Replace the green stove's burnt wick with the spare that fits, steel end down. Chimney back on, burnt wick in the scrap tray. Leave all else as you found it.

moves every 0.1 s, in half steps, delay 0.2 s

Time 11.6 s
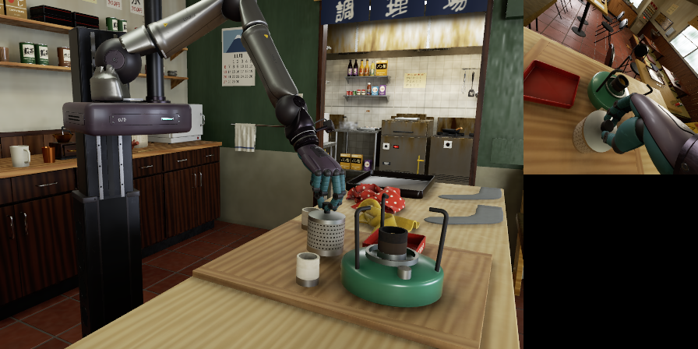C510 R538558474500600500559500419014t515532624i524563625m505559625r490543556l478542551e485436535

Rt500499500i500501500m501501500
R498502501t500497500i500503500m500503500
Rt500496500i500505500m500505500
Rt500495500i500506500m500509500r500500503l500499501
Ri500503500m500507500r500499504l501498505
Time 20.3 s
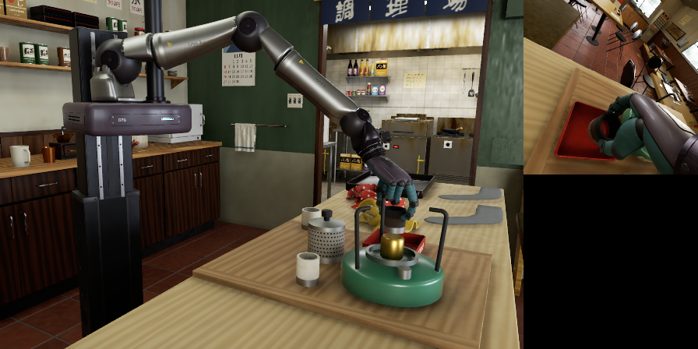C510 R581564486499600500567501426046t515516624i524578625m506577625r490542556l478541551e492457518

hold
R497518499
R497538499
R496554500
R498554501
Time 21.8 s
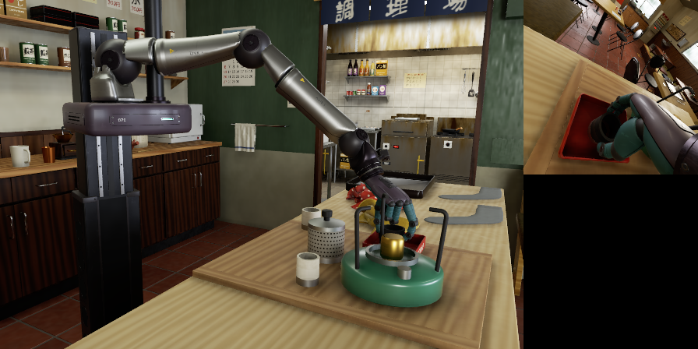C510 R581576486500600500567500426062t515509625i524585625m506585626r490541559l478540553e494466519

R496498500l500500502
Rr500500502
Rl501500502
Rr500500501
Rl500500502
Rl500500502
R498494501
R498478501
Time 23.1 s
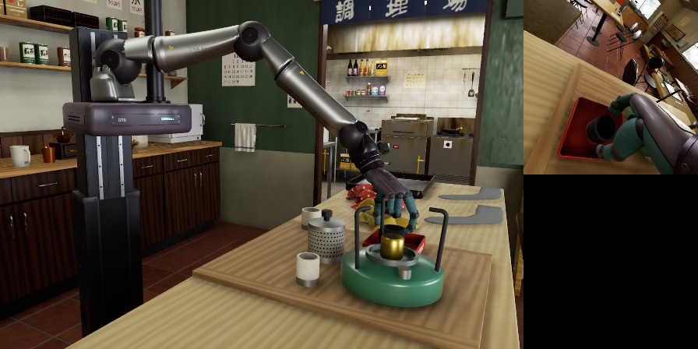C510 R580568486500600500567500426067t515506625i523588625m506587626r490540566l478539560e493459519

R414452585500482500500
R400472598501480502500
R393490603501480502500
R393502601501480502500
R391510604500480500500
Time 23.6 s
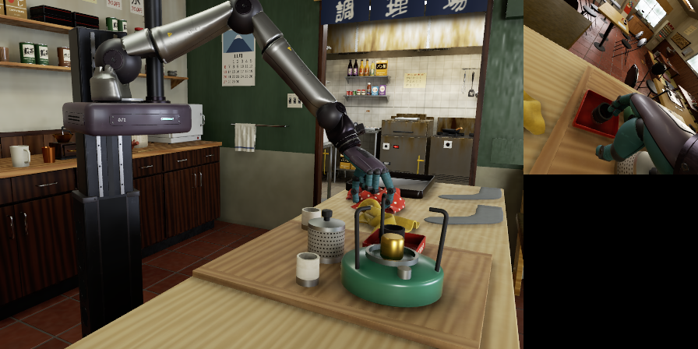C510 R566559501500600500575500434067t515506625i523588625m506588625r490540566l478539560e487441535

R393514603500480500500
R393518603500480500500
R397518597500480500500
R411520583500482500500
R430520566500486500500
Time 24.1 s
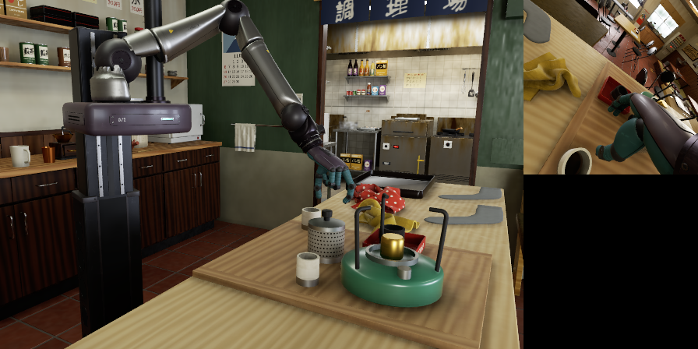C510 R545562521500600500584500445067t515506625i523588625m506588625r490540566l478539560e476441564

R454518541
R474516522
hold
hold
hold
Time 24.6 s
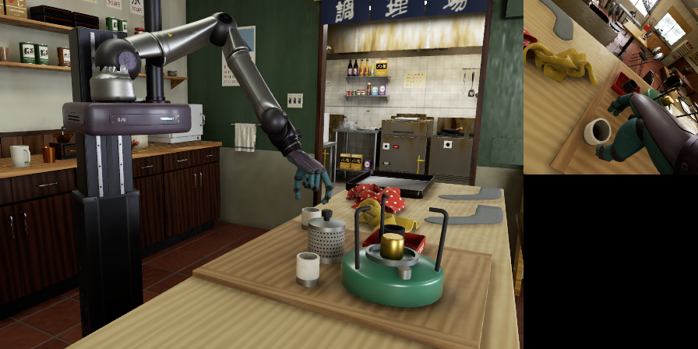C510 R536566530500600500587500450067t515506625i523588625m506588625r490540566l478539560e469446577

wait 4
R500500500
hold
hold
hold
R498516496500498500500t500501500i500499500m500499500
R500534494t500506500i500497500m500497499r500500499l501500499
R499550492t500501500i500499500m500499500r500500501l501500500e511560515
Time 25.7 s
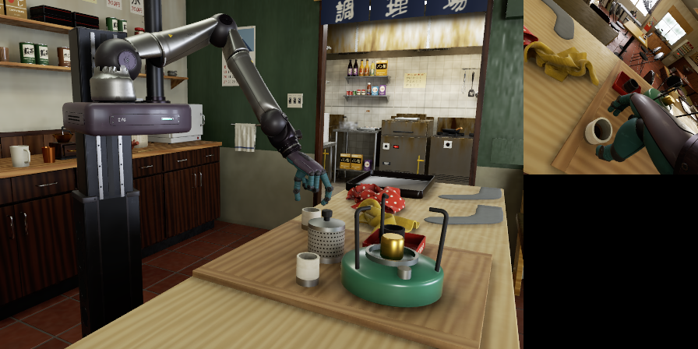C510 R537567530500600500587500450067t515506625i523588625m506588625r490540566l478539560e469446577

R500556496t500504500i500494500m500495500r500500501e508566518
R498546496t500501500i500499500m500499500e506556515
R497530499t500508499i500496500m500496499r500500498l500500499e504540509
Rt500504500i500495500m500495500r500500499l500499500e502520504
R497506499t500504500
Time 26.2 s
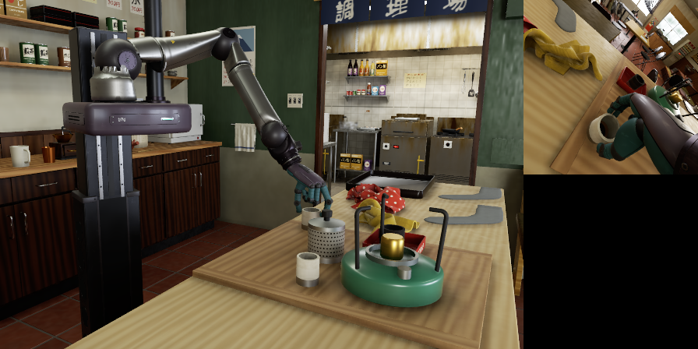C510 R537576529500600500587500451057t515511624i523584625m506583625r490540566l479539559e470457580

Rt500504500i500495500m500496500r500500501l500500501
Rt500501500i501500500m500499500
Rt500508499i500496500m500497499r500500499l500501499
Rt501516498i499493500m500493499r500500497l501500497
Rt501520497i499490499m500491498l501500497
Rr500500497
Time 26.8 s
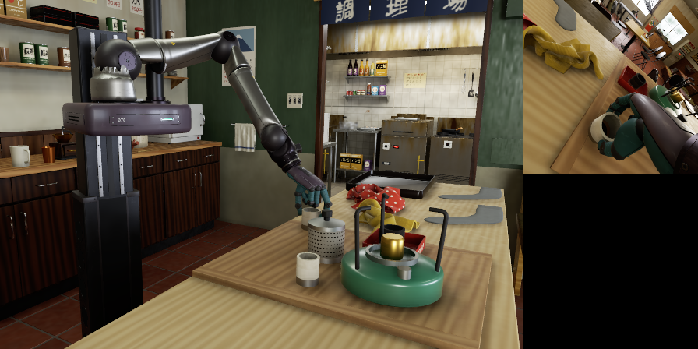C510 R537577529500600500587500451048t515516624i524579626m506579625r490540565l479539559e470458580

Rt501521496i499488498m500489498r500500497l500500497
hold
Rr500500497
Rt502521496r500500497l500501498
hold
hold
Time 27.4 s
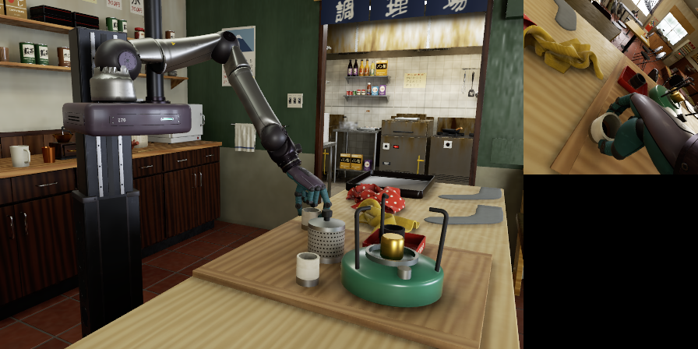C510 R537577529500600500587500451047t515516624i524578625m506578625r490540560l479539554e470458580

R500476496r500501498l500501498
R503452486500502500500
R510426461500508500500
R518412434500514500500r499501499l500501499
R526410407500518500500
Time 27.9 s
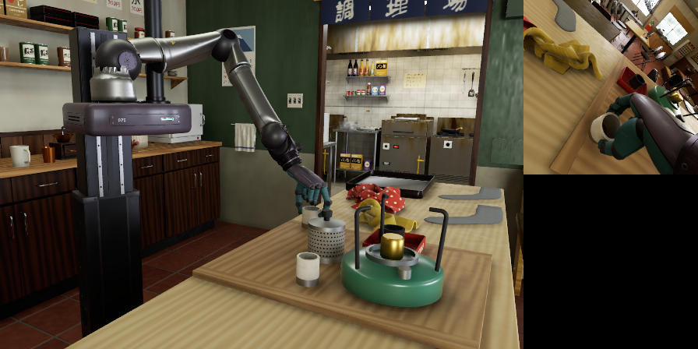C510 R537573528500600500587500451047t515516624i524578625m506578625r490541557l478541552e471452577

R530412390500520500500
R534416380500522500500r500502499
R535420375500524500500
R535424371500524500500
R535426371500524500500e508436341
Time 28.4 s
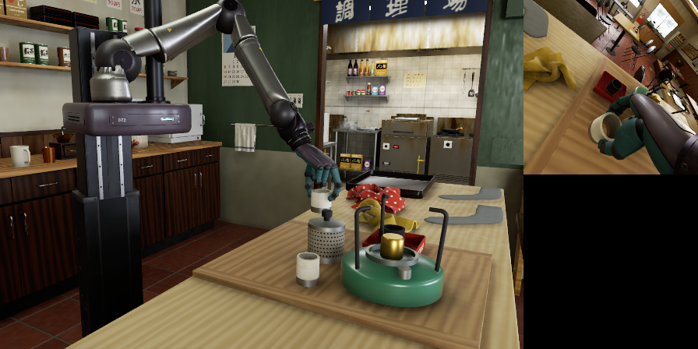C510 R543557510500600500580500440047t515516624i524578625m506578625r490542556l478542551e477433554

R535426371500526500500e500446344
R535426371500526500500e493458353
R535426371499526498500e488470366
R533426371499524498500e486482378
R533426371499524498500
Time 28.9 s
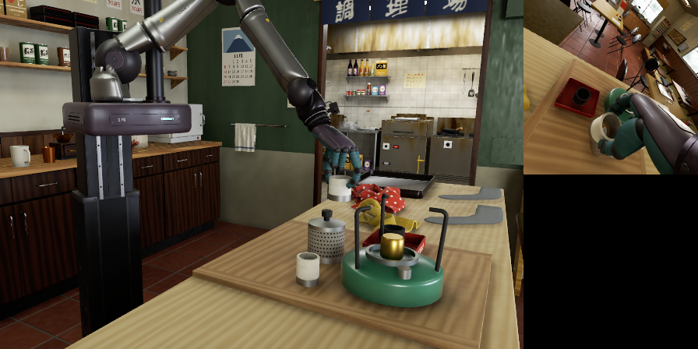C510 R550543485499600500569501427047t515516624i524578625m506578625r490543556l478542551e477423525

R533428371500524500500
R535434371500526500500
R536444368500526500500
R536474368500526500500
R534508373499524498500
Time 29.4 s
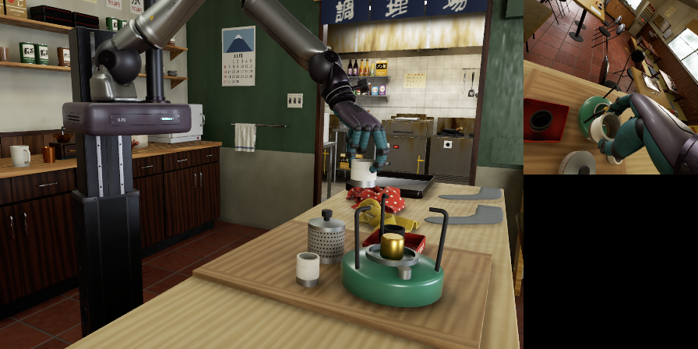C510 R558530460500600500556500417047t515516624i524578625m506578625r490543556l478542551e475423505

R525556394499520498500
R518592423499516498500
R509606453
R503600477
R500574489t503521496
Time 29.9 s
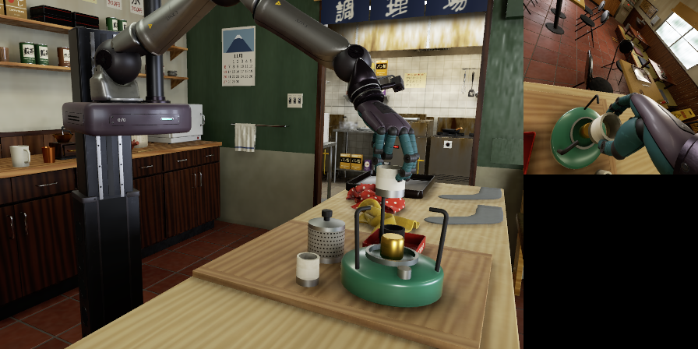C510 R564536439499600500543500410047t515516624i524578625m506578625r490543556l478542551e482439494

R497546497
R497522499
hold
hold
hold
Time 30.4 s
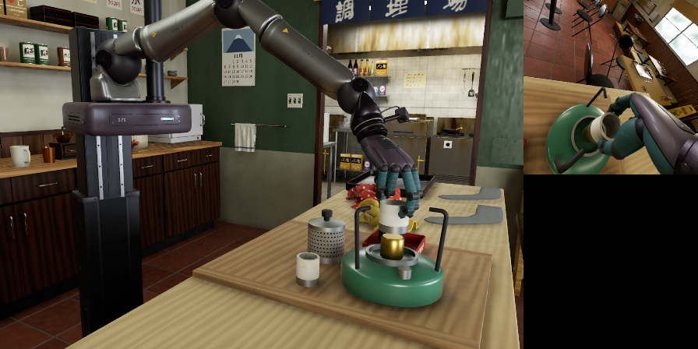C510 R564548436500600500542500409047t516516624i524578625m506578625r490543556l478542551e485446494

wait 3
R496498502
hold
hold
R496506502
R494516502502502499500t500521496
R494524502
R496528502
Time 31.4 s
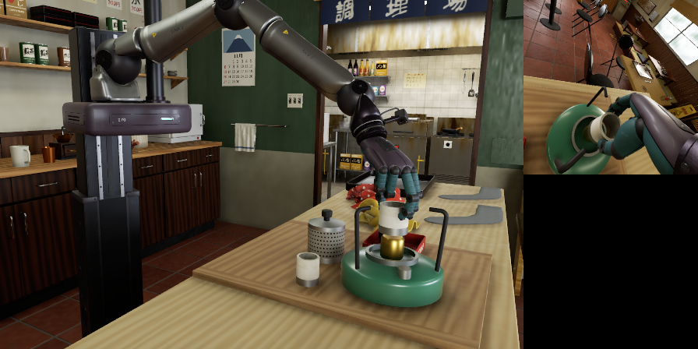C510 R564549437500600500542500409047t516516624i524578625m506578625r490543556l478542551e485447494

R498532501500500500500
R498538501
R499542503
R499540503
R496534502
